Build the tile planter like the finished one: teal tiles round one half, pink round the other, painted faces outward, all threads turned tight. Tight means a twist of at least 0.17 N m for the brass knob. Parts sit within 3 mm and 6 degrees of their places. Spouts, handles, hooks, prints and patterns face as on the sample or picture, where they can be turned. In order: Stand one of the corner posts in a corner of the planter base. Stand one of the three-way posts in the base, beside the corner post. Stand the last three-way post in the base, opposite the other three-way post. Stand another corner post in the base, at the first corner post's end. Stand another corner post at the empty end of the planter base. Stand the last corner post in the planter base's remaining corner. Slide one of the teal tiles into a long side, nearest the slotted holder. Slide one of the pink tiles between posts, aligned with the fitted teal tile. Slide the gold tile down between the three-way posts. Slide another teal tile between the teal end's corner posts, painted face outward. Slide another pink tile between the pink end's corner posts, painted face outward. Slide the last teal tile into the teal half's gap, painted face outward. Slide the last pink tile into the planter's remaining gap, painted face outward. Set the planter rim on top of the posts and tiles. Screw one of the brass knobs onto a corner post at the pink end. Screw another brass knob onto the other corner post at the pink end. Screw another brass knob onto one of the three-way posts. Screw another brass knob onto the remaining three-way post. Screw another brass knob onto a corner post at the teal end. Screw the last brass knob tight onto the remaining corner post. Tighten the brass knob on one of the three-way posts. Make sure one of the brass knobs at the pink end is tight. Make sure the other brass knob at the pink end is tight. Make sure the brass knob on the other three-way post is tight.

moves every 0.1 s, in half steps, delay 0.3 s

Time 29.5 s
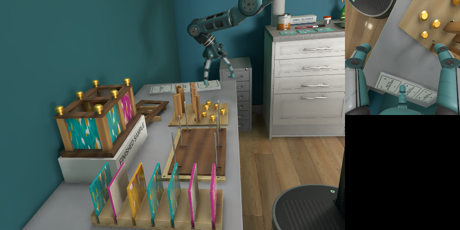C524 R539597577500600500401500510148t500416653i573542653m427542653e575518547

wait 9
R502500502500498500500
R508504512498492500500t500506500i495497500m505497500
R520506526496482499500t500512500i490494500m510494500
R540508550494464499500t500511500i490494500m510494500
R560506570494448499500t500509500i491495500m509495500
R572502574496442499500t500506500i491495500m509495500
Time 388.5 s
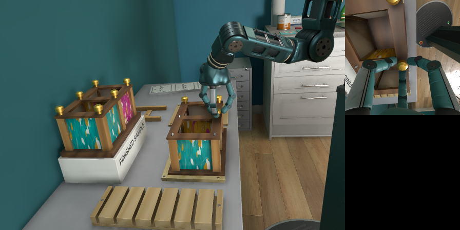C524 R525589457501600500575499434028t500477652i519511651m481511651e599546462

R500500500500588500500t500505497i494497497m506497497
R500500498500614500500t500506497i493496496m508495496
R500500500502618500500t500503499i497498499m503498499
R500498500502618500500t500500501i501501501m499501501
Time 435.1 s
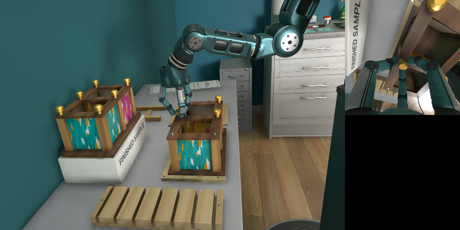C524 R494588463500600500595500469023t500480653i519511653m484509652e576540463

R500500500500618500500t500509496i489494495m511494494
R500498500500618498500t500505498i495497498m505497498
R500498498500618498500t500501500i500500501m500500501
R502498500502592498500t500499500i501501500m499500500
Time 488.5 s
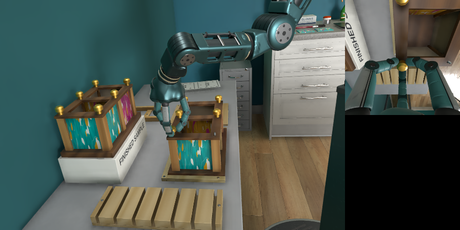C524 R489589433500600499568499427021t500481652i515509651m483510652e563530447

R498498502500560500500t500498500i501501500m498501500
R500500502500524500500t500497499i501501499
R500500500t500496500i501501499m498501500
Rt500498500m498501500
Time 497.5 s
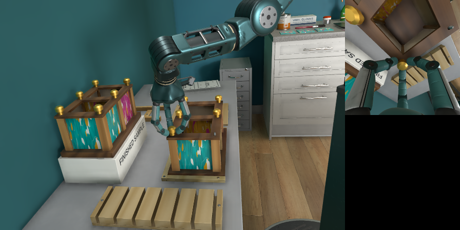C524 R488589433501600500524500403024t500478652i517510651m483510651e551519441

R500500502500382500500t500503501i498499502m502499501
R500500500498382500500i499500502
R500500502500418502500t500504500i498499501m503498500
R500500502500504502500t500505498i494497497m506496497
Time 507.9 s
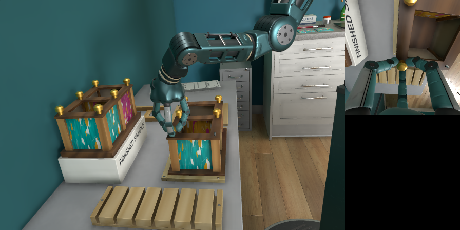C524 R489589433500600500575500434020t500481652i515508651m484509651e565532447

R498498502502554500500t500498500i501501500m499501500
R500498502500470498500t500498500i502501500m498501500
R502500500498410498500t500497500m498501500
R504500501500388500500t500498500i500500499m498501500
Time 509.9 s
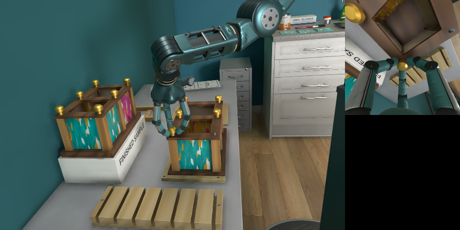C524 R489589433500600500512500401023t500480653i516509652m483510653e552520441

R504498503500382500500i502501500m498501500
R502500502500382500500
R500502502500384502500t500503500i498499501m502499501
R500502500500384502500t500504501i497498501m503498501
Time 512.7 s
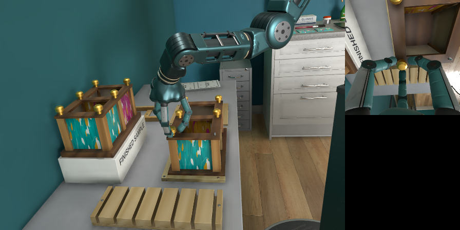C524 R489589433501600500577499437030t500476652i520512652m480512652e562529446

R500500502500514502500t500503499i496498498m504498498
R502502500500584500500t500507497i492495496m509495496
R500500500500614500500t500509496i490494495m511494495
R500500500502618500500t500510496i490494495m511494495
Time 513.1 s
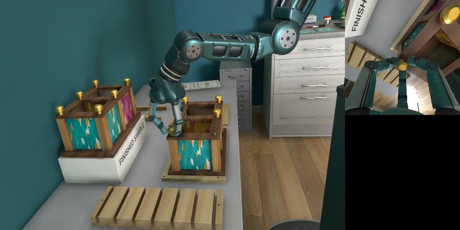C524 R489589433500600500600500494023t500480653i517510653m483510653e569535452

R500500500502618500500t500510496i490494495
R500498500502616500500t500506498i494497498m506496497
R500498502500612500500t500501500i499500500m501500500
R500498502500582500500t500499500i501500500m499500500
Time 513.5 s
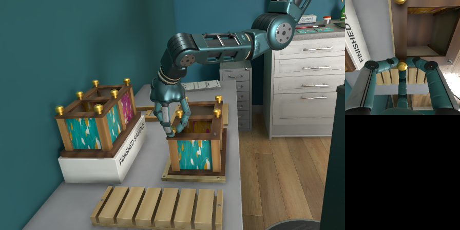C524 R489589433500600500567499425020t500480652i515509651m484509652e563530446

R500500502500504500500t500498500i501501500m499501500
R500500502500430500500t500497499i502501499m498501499
R504500501500392500500t500497500m498501500
R502498500500382500500t500498500i502501499m498501500
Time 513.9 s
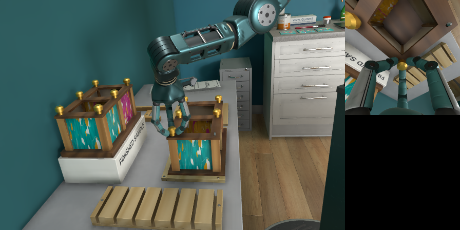C524 R489589433500600500508500400023t500479653i517510652m483510653e550517440

R502500500500382500500i502501500m498501500
R500500502500384500500t500503500i499500501m502499500
R500502502500384500500t500505500m503498500
R498500502500404502500i498499501
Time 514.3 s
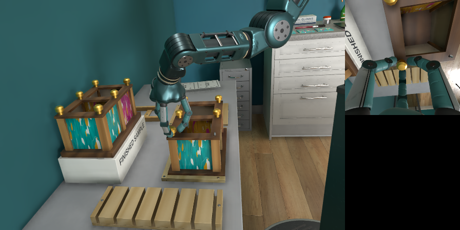C524 R489589433501600500574499432028t500476652i518511651m481511652e561529445

R500500502500484502500t500502499i498499499m502499499
R502500500500566500500t500506497i492496496m508496496
R502500500500608500500t500510495i487493493m514492492
R500500500502616500500t500512494i487493493m514492492
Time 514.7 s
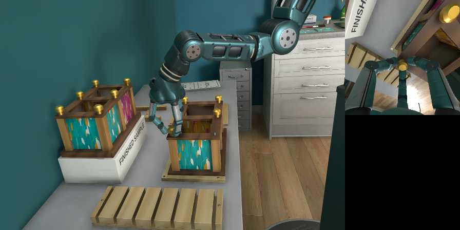C524 R488589433500600500600500496023t500480653i518510652m483510652e569535452

R500498500502618500500t500513494i487492493m515491492
R500498500500618500500t500509496i491494495m511494494
R500498502500612500500t500502499i497498499m503498499
R500498502500598500500t500499500i501500500m499500500
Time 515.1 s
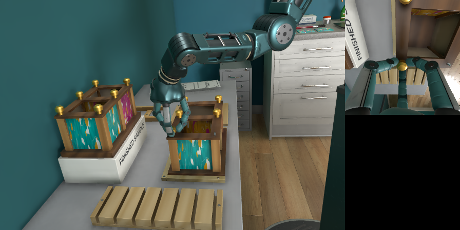C524 R489589433501600500571499430020t500481652i515509651m485509651e564531447

R500498502502530500500t500498500i501501500m499501500
R500498502500448500500t500498500i502501500m498501500
R502500500500398500500t500498500
R504500503500384500500
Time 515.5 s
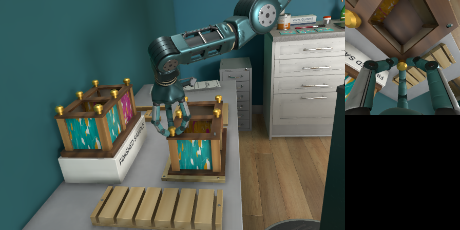C524 R489589433500600500507500400023t500479652i516509651m483510652e550518441

R502500500500382500500
R500500502500384500500t500500501i501501501m500500501
R500500502500384502500t500503501i498499501m503499501
R500500502500388502500t500504500
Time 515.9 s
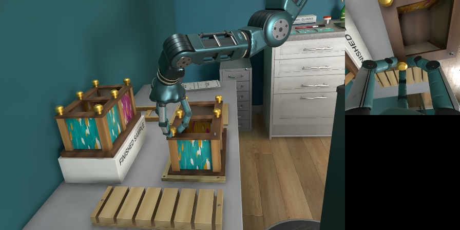C524 R489589433501600500569499428026t500477652i518510651m482510652e560528444

R500500502500458502500t500502499i499499500m502499499
R500500502500546500500t500506497i493496496m508496496
R502500500500602498500t500510495i487493493m514492492
R500500498500616500500t500512495i486492492m516491491
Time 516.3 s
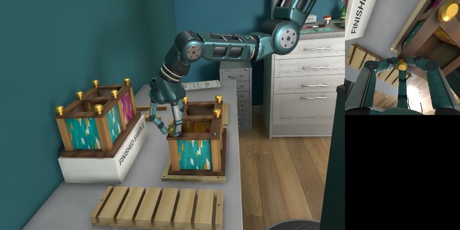C524 R489589433500600500600500497023t500480653i517510652m483510653e569535452

R498498500502618500500t500513495i486492493m517490491
R500498500502618500500t500511496i488493494m514492493
R500498500500614500500t500504498i495497497m506497497
R498498500500610500500t500499500i501500500m499500500
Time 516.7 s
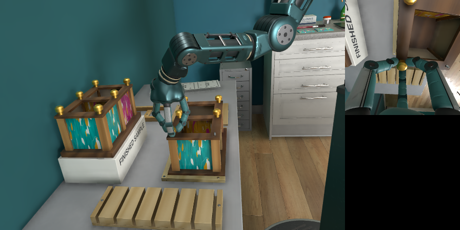C524 R489589433500600499576499434019t500481651i515508651m484509652e564532447

R500498502500582500500t500498500
R500498502502540500500t500498500i501501500m498501500
Rt500498500i501501500
hold
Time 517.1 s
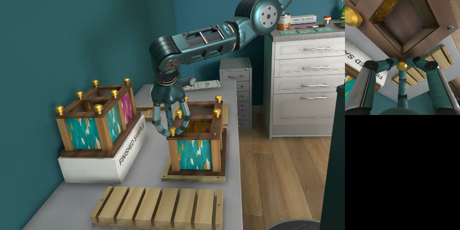C524 R489589433500600500506500400022t500479652i516509651m483510652e551518441

Ri501500499
R500500500498472500500
R500502500498428500500
R502502500500398500500
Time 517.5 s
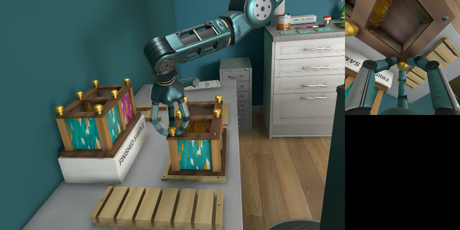C524 R489589433500600500497500400026t500477652i517510651m482511652e547513439

R504500503502386500500t500501500
R504498503500384500500
R502500502500382500500t500499500i501501501m498501500
R500500502500382500500t500504501i499500502m503498501
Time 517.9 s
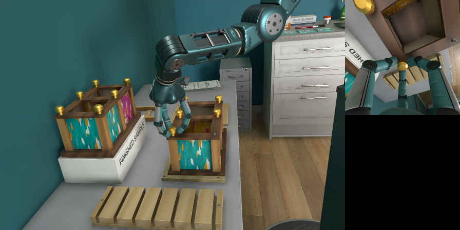C524 R488589433500600499547499412026t500477652i518510651m482511652e556523442

R500500502500382500500
R500500502500434502500t500504500i498499501m503498500
R500500502500522502500t500502498i498499499m503498498
R502502500500590500500t500505497i494496497m508495495
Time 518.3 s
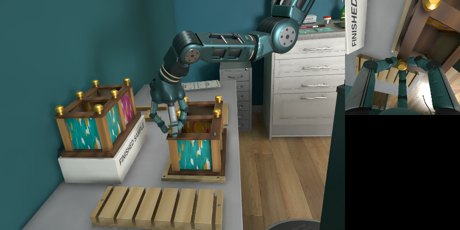C524 R489589433501600500597499476025t500479653i518511652m482510653e567534450

R500500500500614500500t500504497i496498497m506496496
R500500500502618500500t500506497i495497497m507496496
R500498500502618500500t500509496i491495495m511494494
R500498502500616500500t500505498i496498498m506497497
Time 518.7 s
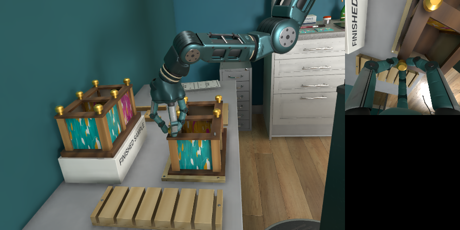C524 R489589433500600499590499457021t500480652i515509651m484509652e567534450

R500498502500610500500t500500501i500500501m500500501
R500498502500576500500t500498500i501501500m499501500
R500498502500496500500t500498500i502501500m499501500
R500500502500424500500t500497500i502501500m498501500
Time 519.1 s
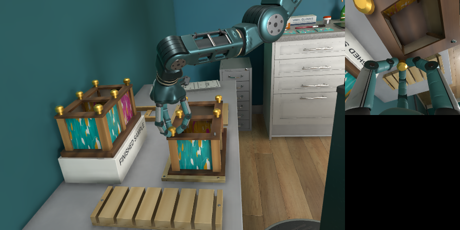C524 R489589433500600499530499404021t500481652i515509651m484509652e556524443

R502500500500390500500m498501500
R502498500500382500500i501501500
R502500500500382500500t500499500i502501500m498501500
R500500502500382500500t500504500i498499501m503498500
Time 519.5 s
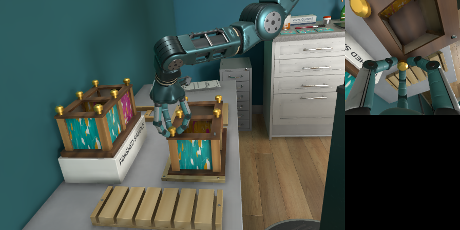C524 R488589433500600500541500409026t500478652i518510651m482511652e555522442

R500500502500382500500
R500500502500412502500t500505500
R500500502500494502500t500503499i497498499m503498499
R502500500500572500500t500507497i491495495m510494495
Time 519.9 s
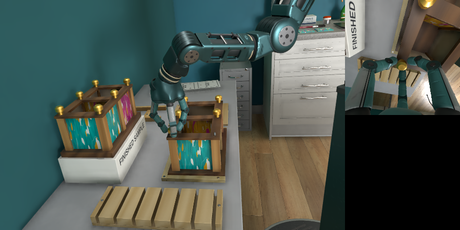C524 R489589433501600500595499470026t500479652i518511652m481511652e566533449

R502500500500610500500t500508495i489494493m513493493
R500500500502618500500t500511495i489494494m514492493
R500500500502618500500i490494495
R500498500500618500500t500507497i493496497m509495496
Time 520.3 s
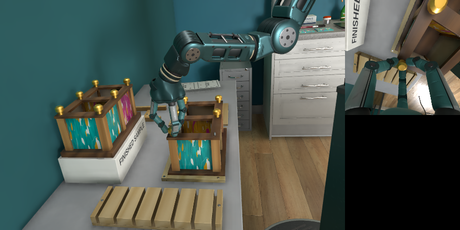C524 R489589433501600499593499463021t500481652i515509651m484510652e567534450

R500498502500612500500t500501499i498499499m502499499
R500498502500594500500t500499500i501500500m499500500
R500498502502520500500t500498500i501501500m499501500
R500500502500442500500t500498500i501501500m499501500
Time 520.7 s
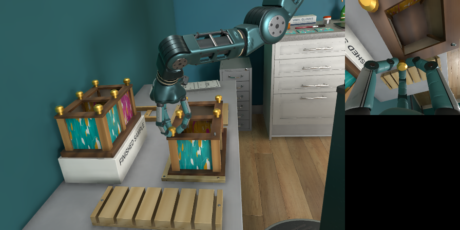C524 R489589433500600499535499406020t500481652i515509651m484509652e557525443

R502500500500396500500t500497500i501501499m498501500
R502498502500386500500t500498500
R502500500500382500500
R500502502500382500500t500501500i501500501m502499500
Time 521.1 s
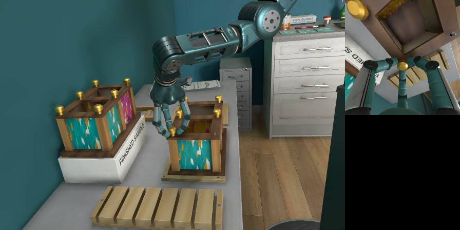C524 R489589433500600500536499407025t500478652i517510652m482510652e554521442

R500502500500382500500t500504501i499499502m504498501
R500500502500394502500m504498500
R500498502500466502500t500504501i497498501m504497500
R502500502500554500500t500499500i495497500m501499500
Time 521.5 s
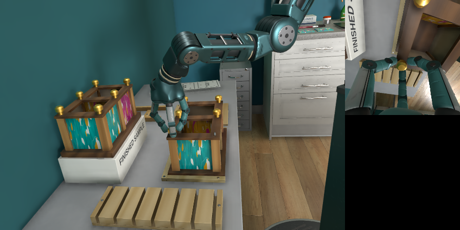C524 R489589433501600500593499464027t500478652i518511651m481511652e566533449

R502500500500604500500t500499499
R500500500500618500500
R496500499500618500500t500512496i491495495m512493494
R496498499502618500500t500521491i481489487m523486486
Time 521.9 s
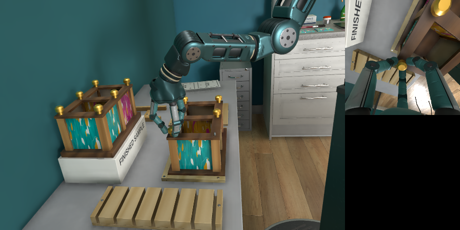C524 R489589433501600500595499469023t500479653i515509653m483510654e568534451

R498498502502614500500t500526487i471483478m531482478
R498498502502608500500t500524487
R498496502500578498500i472484479
R498496502500536498500
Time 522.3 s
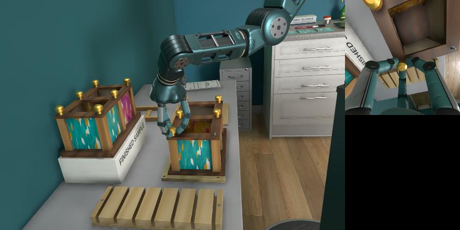C524 R489589433500600499541499409019t500481652i514508652m484509653e558526444

hold
R499496504500502500500
hold
R500500500500500500500
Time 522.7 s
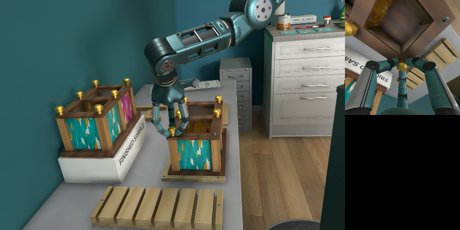C524 R489589433500600500498500400018t500482652i514508652m484509653e548514440

hold
hold
hold
Ri472485480m531484479
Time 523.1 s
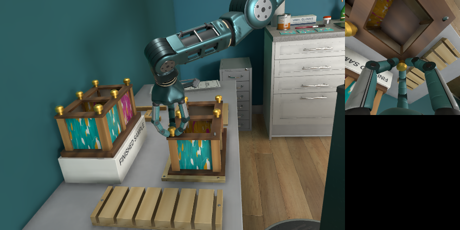C524 R489589433500600500497500400018t500482652i513508652m484509653e547514440

R500500500i472485480m531484478
Ri472485480m531484478
Ri472485480m531484478
Ri472486480m531484479
R500500502500500500500t500515493i482491489m520490489
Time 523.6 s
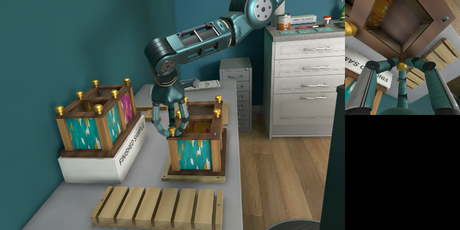C524 R489589433500600500498500400018t500482652i513508652m484509653e547514439

R500498502500496500500t500503499i497498499m504498499
R499496504500480500500t500499500i501500500m499500500
R497498504500442500500t500499500i501501500m499501500
R500500502500408500500t500498499i501501499m499501499
R502500502500388500500t500498499i501500499m498501499
R502500500500384500500t500495500i504503499m496502500
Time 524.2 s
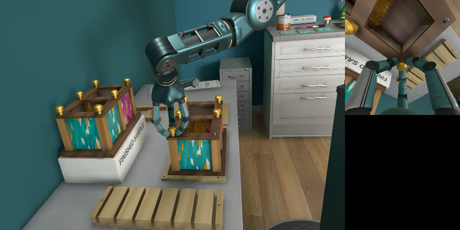C524 R489589433500600500503500400021t500480653i515509653m483510654e549516440

R502500502500384500500i505503500m497502500
R502500500500382500500t500504500i496498500m505497500
R500500500500382500500t500505500i496498500m505497499
R500500502500418502500t500505500m505497500
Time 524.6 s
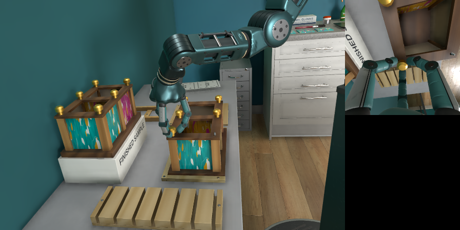C524 R489589433500600500569499428027t500477652i518510652m481511653e562529445

R500500502500504502500t500499500i498499500m505497500
R502500500500578500500t500503499i495497498m505497498
R500500500500612500500t500512495i486492493m515491492
R498500502502618500500t500520490i478487486m523487484
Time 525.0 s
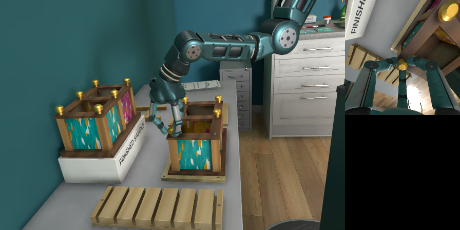C524 R489589433500600500600500495023t500479653i517510653m483510653e569535452

R498500502502618500500t500518491i482489488m520488486
R498500502500616500500t500519490i480488487m522487485
R497498504500614500500t500521489i477487485m524486483
R499498504500600500500t500523487i475485482m527484480
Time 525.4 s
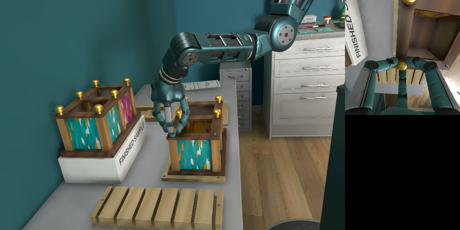C524 R489589433500600499575499434019t500480652i514508652m485509652e563531447

R499498504500562498500
R499498504500526498500
hold
hold
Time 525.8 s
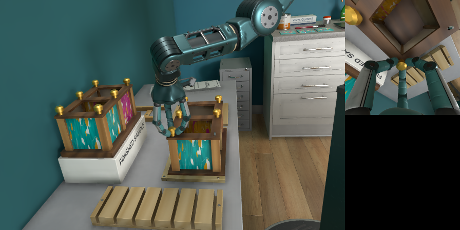C524 R489589433499600500509500400018t500480652i514508651m485508652e550517440

R502500502500500500500
hold
hold
Ri476485483m527483480
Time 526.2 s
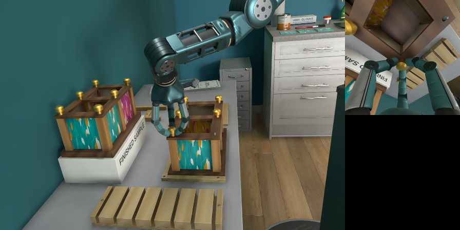C524 R489589432500600500499500400018t500480652i513508651m485509652e547514439

Rt500519490i480488487m522486485
R499498504t500507497i492495496m509494495
R499498506498500500500t500499500i501500500m500500501
R499498506498496500500t500499500m499500500
R499496506t500498500i501501500m499500500
R499488504500496500500t500497500i501500499m499500499
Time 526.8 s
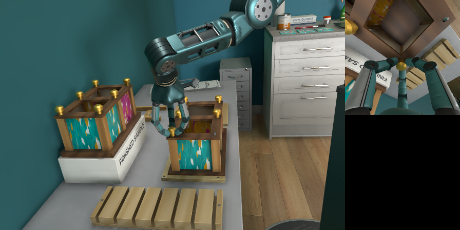C524 R489589432500600500500500400020t500480652i514508651m484509652e547514439

R501476504t500495500i504502499m496502499
R507458518499494496500i505503499m495503499
R515446539496490491500t500499500i504502500m496502499
R532458579494482487500t500496500i506504501m495503500
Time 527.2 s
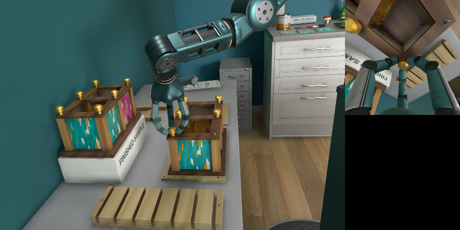C524 R489587433500600500502500400026t500477652i518510652m482511653e549516440

R546480614493476484500
R555500636492474486500
R556508638494474491500
R559512637494474497500
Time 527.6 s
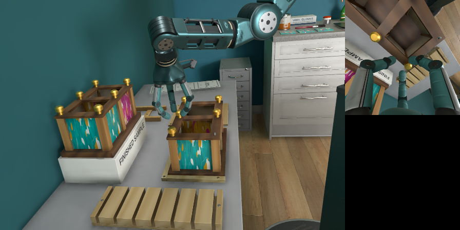C524 R493579444506600498511497401037t500473652i523513652m476514652e553522446

R559514635494474501500
R559520633495474505500
R559526633497474508500
R560542627498472510500
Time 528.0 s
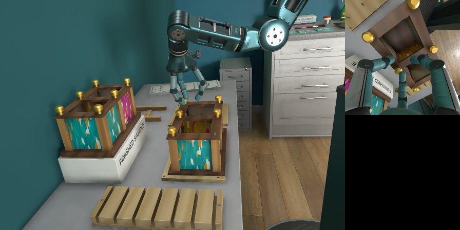C524 R505580473512599494529491405042t500471652i525514652m475515652e566534461

R558558616500470512500
R555582599504468511500
R550600582508466510500
R540600558511470508500
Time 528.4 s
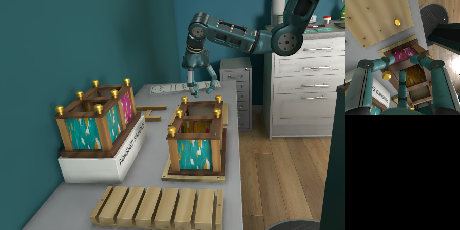C524 R517587500508599492548490413042t500471652i525514652m475515652e581542472

R528588538509476508500
R513562519505484507500
R505540507
R500518500
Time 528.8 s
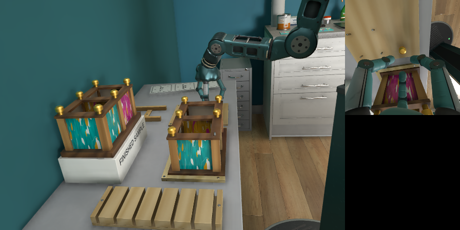C524 R526606515502600498566497425042t500471652i525514652m475515652e594545473

R500506498502500500500
hold
hold
hold
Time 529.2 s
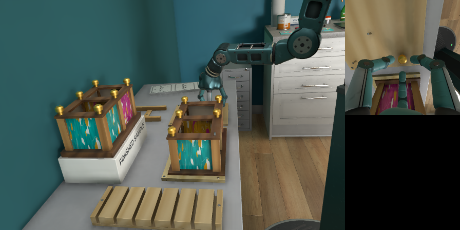C524 R527613517500600499570499428042t500471652i525514652m475515652e596545473

R498508500
R498516500t500502500i498499500m502499500
R498526500t500504500i496498500m504498500
R498532498
R500530498t500504500i496498500m504498500
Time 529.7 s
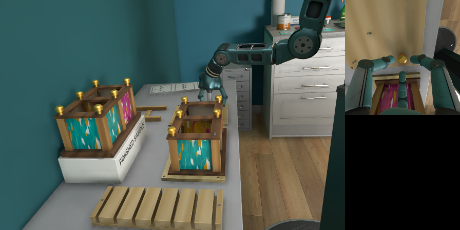C524 R527614517500600500570500428042t500471652i525514652m475515652e597545473

R500520500t500504500i496498500m504498500
R500510500t500504500i496498500m504498500
Rt500504500i496498500m504498500
Rt500504500i496498500m504498500
